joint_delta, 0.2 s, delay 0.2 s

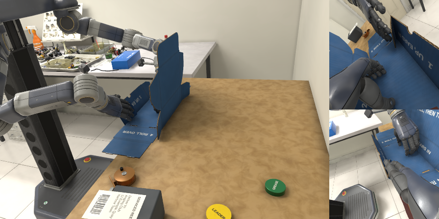R joints 45 58 -70 75 96 -93 -13, 428 -138 824, -66 21 -73, 53 81 -25, 30, tips 56 104 74, 28 144 96, 4 153 102, -18 145 98, -40 122 85. L joints 23 67 -77 58 94 -62 -65, 582 39 778, 13 -1 -99, -4 100 -2, 63, tips 14 -6 124, 21 -84 125, 4 -85 125, -13 -86 122, -28 -88 109. Torso joints 486. Base. Camera 990 -797 1246, -38 80 -46, 92 37 -12

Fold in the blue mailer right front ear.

R501501511479506500500501t500500500i500500501m500500500r500500500 L499482503481507506471498t501497501i500498500m500500500r500500500l500500500 T499 B500500500
